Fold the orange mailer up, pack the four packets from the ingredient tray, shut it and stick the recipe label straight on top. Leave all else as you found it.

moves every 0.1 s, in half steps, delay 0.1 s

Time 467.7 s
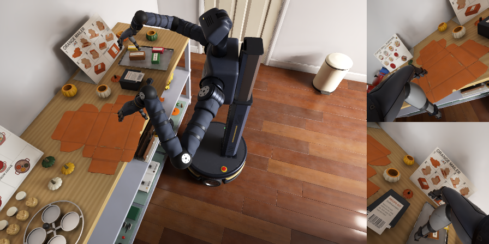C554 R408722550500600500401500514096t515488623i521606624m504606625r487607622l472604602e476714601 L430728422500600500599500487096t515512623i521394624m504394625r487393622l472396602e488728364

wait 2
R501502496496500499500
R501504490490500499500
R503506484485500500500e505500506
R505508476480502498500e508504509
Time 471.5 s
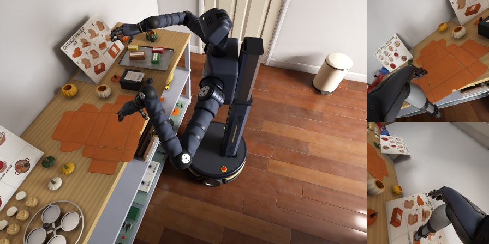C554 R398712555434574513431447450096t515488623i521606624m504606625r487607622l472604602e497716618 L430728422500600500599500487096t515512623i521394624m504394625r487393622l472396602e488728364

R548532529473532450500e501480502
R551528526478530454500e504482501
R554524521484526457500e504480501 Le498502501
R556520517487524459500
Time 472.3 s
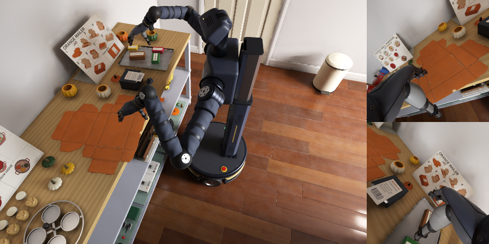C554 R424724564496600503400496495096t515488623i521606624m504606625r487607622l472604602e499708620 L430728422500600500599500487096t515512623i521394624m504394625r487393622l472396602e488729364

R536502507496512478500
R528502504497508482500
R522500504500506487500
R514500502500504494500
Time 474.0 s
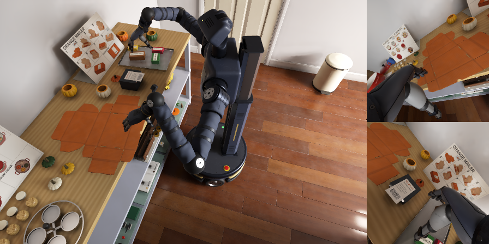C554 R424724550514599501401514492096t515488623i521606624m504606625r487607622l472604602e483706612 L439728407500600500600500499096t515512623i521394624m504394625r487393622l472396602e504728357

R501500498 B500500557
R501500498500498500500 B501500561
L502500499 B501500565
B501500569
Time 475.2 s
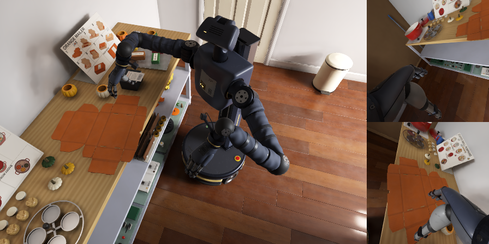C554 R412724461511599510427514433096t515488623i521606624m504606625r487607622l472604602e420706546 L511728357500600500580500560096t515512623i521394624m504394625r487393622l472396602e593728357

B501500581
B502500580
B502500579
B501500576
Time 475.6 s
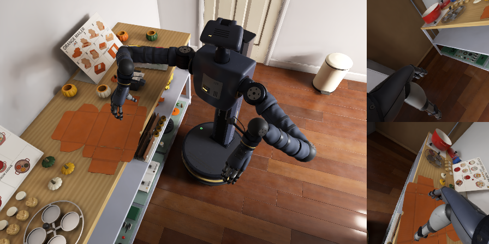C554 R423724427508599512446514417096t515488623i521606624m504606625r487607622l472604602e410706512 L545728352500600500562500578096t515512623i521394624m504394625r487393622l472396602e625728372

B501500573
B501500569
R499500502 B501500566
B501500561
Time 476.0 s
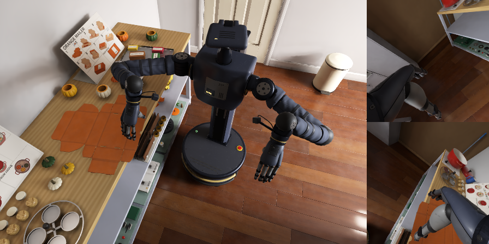C554 R440724400505599513466514407096t515488623i521606624m504606625r487607622l472604602e408706480 L576728354500600500543500590096t515512623i521394624m504394625r487393622l472396602e649728392

B501500556
B501500551
B501500546
B501500540
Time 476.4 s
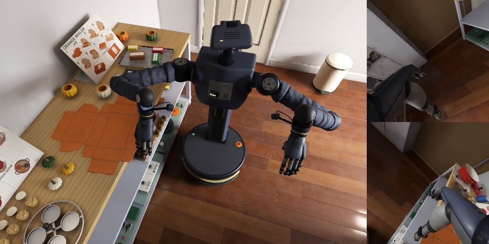C554 R457724382502599514483514402096t515488623i521606624m504606625r487607622l472604602e411706455 L599728361500600500526500597096t515512623i521394624m504394625r487393622l472396602e664728412

R498500501 B501500534
L498498499 B500500527
B500500521
L498500501 B500500514
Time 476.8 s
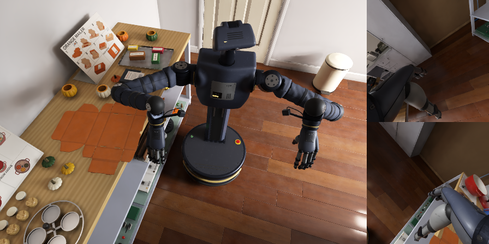C554 R469724373501599514494514401096t515488623i521606624m504606625r487607622l472604602e416706440 L613728367500600500515500599096t515512623i521394624m504394625r487393622l472396602e672728424

R498500501 B500500508
L498500499 B502500502
B507500498
R500500500500502500500 B515500495
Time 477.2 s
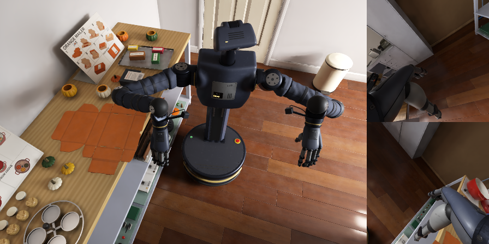C554 R472724371500599514497514401096t515488623i521606624m504606625r487607622l472604602e417706436 L616728369500600500513500599096t515512623i521394624m504394625r487393622l472396602e673728428

R499502496 B523500492
R500504494500500500500 B531500490
B538500488
B545499486
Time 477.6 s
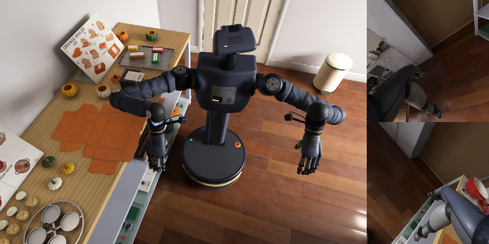C554 R468724363501599514494514401096t515488623i521606624m504606625r487607622l472604602e415706430 L612728358500600500515500599096t515512623i521394624m504394625r487393622l472396602e670728415

B551499484
B556499484
B561499483
B564499481
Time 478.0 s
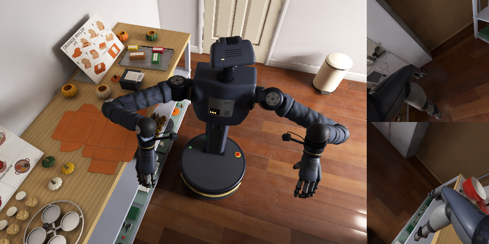C554 R459724345501599514489514401096t515488623i521606624m504606625r487607622l472604602e409706414 L602728333500600500519500598096t515512623i521394624m504394625r487393622l472396602e663728387

B567499481
R498500501e498492506 L498500499 B568499480
B569499479
B568499479
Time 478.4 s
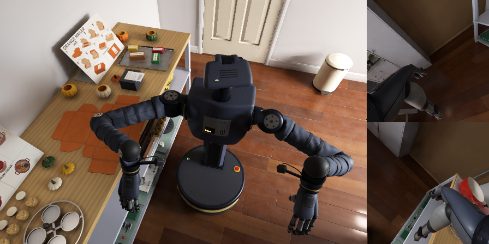C554 R446724321502599514484514402096t515488623i521606624m504606625r487607622l472604602e400706394 L588728300500600500525500597096t515512623i521394624m504394625r487393622l472396602e653728351

B567499479
R500500500 B564499480
B561499481
B556499483
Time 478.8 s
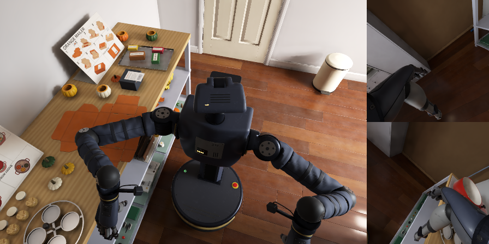C554 R431724298503599514477514404096t515488623i521606624m504606625r487607622l472604602e389705374 L571728268500600500531500595096t515512623i521394624m504394625r487393622l472396602e639728315

B551499485
R501498502 B545499487
B539499489
B531499492
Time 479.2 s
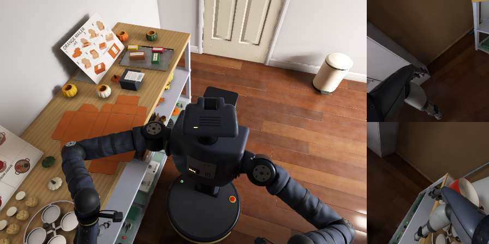C554 R418724281504599514473514405096t515488623i521606624m504606625r487607622l472604602e380705359 L557728244500600500536500593096t515512623i521394624m504394625r487393622l472396602e627728288

B523500494
B516500497
B508500498
B501500496
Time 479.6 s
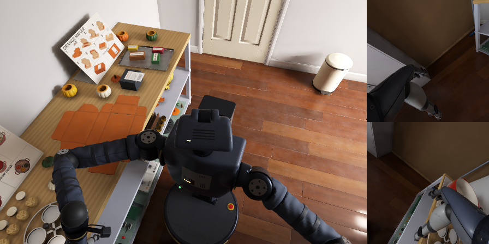C554 R412724272504599513471514405096t515488623i521606624m504606625r487607622l472604602e376705351 L550728233500600500538500593096t515512623i521394624m504394625r487393622l472396602e621728275

B498500491
B498500484
B497500477
B496500471
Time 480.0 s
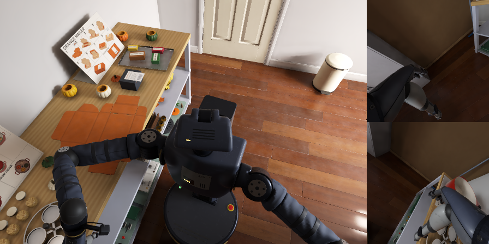C554 R410724276504599513468514406096t515488623i521606624m504606625r487607622l472604602e376705355 L547728233500600500540500592096t515512623i521394624m504394625r487393622l472396602e619728273

R499500502 L498500499 B495500464
R499498504 B495500458
B494500452
B493500447
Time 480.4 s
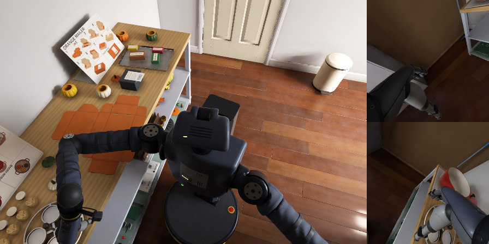C554 R401724289506599513458514410096t515488623i521606624m504606625r487607622l472604602e376705372 L533728232500600500550500587096t515512623i521394624m504394625r487393622l472396602e609728264

R499500502 L498500501 B492500441
B492500437
B491500432
B491500429
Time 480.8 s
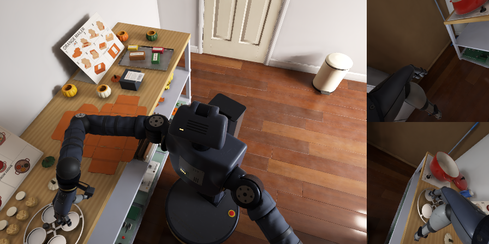C554 R391724313508599511443514419096t515488623i521606624m504606625r487607622l472604602e381705399 L510728234500600500564500576096t515512623i521394624m504394625r487393622l472396602e590729251

B490500425
B490500422
R501500502 B490500419
B489501418
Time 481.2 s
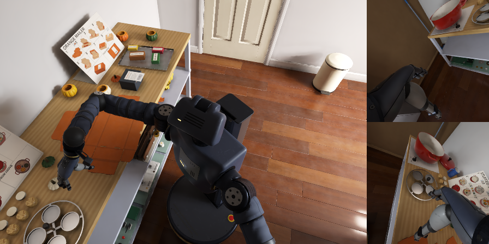C554 R384724346510599509426514434096t515488623i521606624m504606625r487607622l472604602e394705432 L482728242500600500580500560096t515512623i521394624m504394625r487393622l472396602e564729241

B489501417
B489501416
B489501417
B490501418
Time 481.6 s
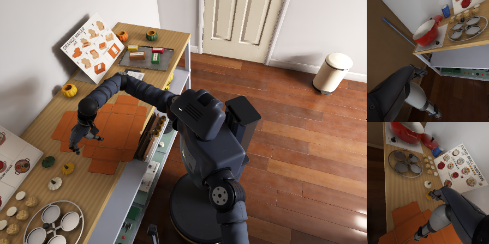C554 R386724384512599506412514455096t515488623i521606624m504606625r487607622l472604602e417705465 L455728258500600500593500538096t515512623i521394624m504394625r487393622l472396602e534729236

B490501419
B490501421
B490501425
B490501428
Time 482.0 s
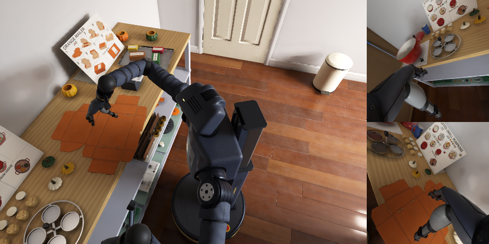C554 R397724419514599503403514478096t515488623i521606624m504606625r487607622l472604602e447705490 L432728280500600500599500514096t515512623i521394624m504394625r487393622l472396602e503729240

B491500432
B492500437
R499500498 B492500441
B493500446
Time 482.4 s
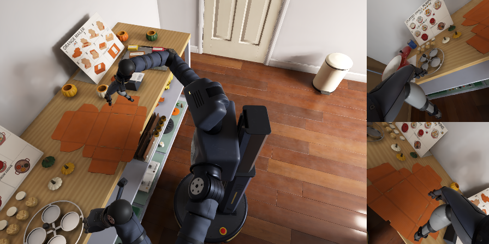C554 R413724446514599500401514499096t515488623i521606624m504606625r487607622l472604602e476705505 L418728303500600500600500493096t515512623i521394624m504394625r487393622l472396602e479729248

B494500452
L501500498 B494500459
B495500465
B496500471
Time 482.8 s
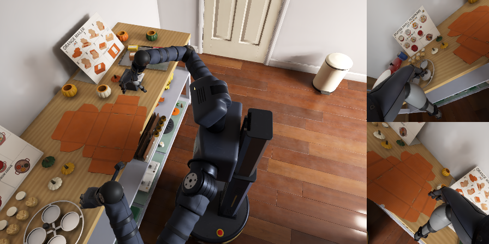C554 R427724463514599498402514514096t515488623i521606624m504606625r487607622l472604602e499705511 L410728321500600500597500478096t515512623i521394624m504394625r487393622l472396602e463729257

R498500499 B497500478
B498500485
R499500498 L501500498 B499500492
hold
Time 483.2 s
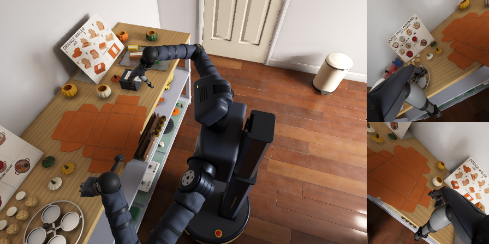C554 R434724470513599497403514520096t515488623i521606624m504606625r487607622l472604602e510705513 L408728329500600500596500471096t515512623i521394624m504394625r487393622l472396602e456729263

hold
hold
hold
R455518524499494502500 L477508556499498496500
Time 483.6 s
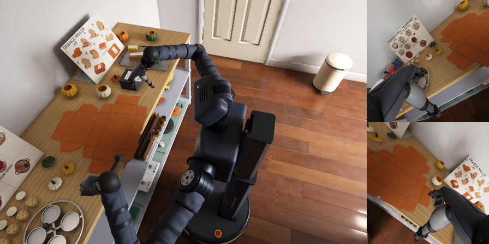C554 R435724471514599497403514521096t515488623i521606624m504606625r487607622l472604602e511705513 L408728330500600500595500470096t515512623i521394624m504394625r487393622l472396602e455728263

R413538545501488502500 L454516611498496493500e392522610
R396554554499486502500 L443524633498494493500e404492605
R402556554499488502500 L447530626497494495500e432466582
R420552543501490504500 L457530608497496497500e446460569
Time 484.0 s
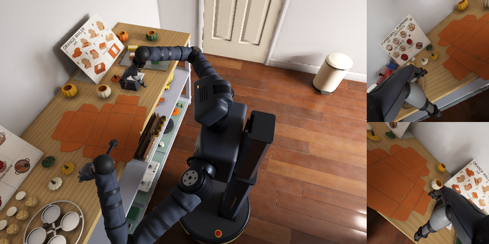C554 R420731478513599498402513514096t515488623i521606624m504606625r487607622l472604602e505709511 L400732349505600499596495473096t515512623i521394624m504394625r487393622l472396602e439730280

R429550533503490505500 L462532593499496496500e456478570
R437556529501492504500 L459540582501496496500
R442560526501494502500 L457546575501496498500
R452562519 L463548560501498498500
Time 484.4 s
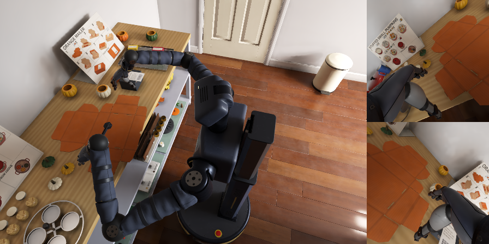C554 R405741485511599499401512507096t515488623i521606624m504606625r487607622l472604602e496714507 L392738368509600497597491476096t515512623i521394624m504394625r487393622l472396602e428725296

R464560510 L468548543
R474562505e484518489 L470550524502498501500
R479562502 L471556514
R489542501 L475562507
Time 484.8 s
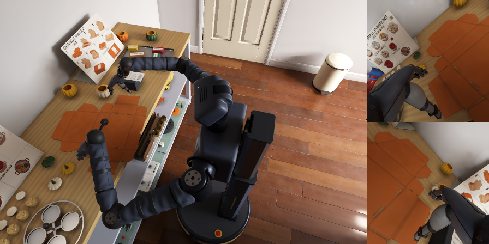C554 R395757489511599499401511505096t515488623i521606624m504606625r487607622l472604602e491719504 L383750380510599497597489478096t515512623i521394624m504394625r487393622l472396602e426730305

R496514501499500502500 L480564504500500500500
R500500500 L489540501
L498514499
hold
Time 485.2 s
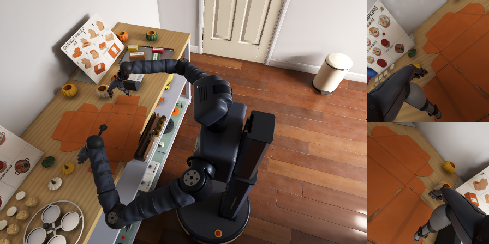C554 R393763490510599499401510505096t515488623i521606624m504606625r487607622l472604602e490721503 L378762382511599498597489478096t515512623i521394624m504394625r487393622l472396602e427735306

hold
R498520501 L496522501
R495542503 L493542502
R496546501 L495546503
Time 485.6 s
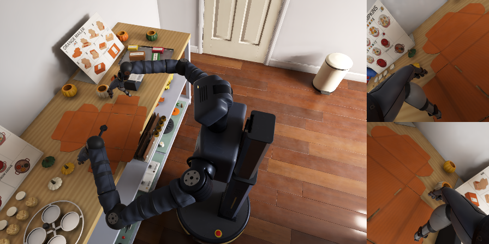C554 R393764490510599499401510505096t515488623i521606624m504606625r487607622l472604602e490722503 L378764382510599498597489478096t515512623i521394624m504394625r487393622l472396602e427736306

R498538501 L500536500
R500526500 L502526499
R502518499 L501520498
R502518501
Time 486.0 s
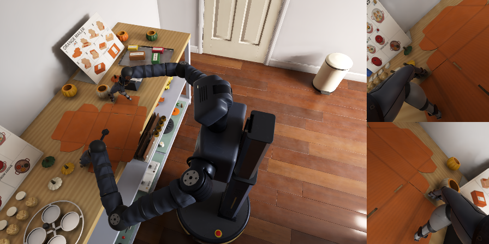C554 R392772490510600499401510505096t515488623i521606624m504606625r487607622l472604602e490725502 L377772382510600498597490478096t515512623i521394624m504393625r487393622l472396602e429740305

L498518499
hold
hold
R506510500m501499502 L504510499m500500502
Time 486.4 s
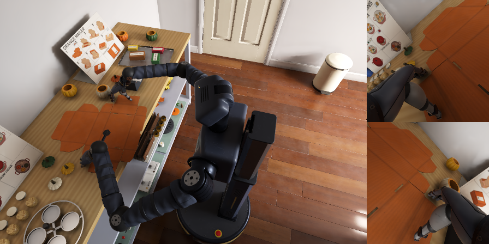C554 R392772490508600500400508505096t515488623i521606624m504607624r487607622l472604602e491726503 L377772382507600498597492478096t515512623i521394624m504394624r487393622l472396602e429740305

R513504498m501498502 L511506497
R520504496 L516504494m500502502
R525504493 L522504490499502496500e505494485
R531504486499504496500m500493501 L528504477499508496500m500507502
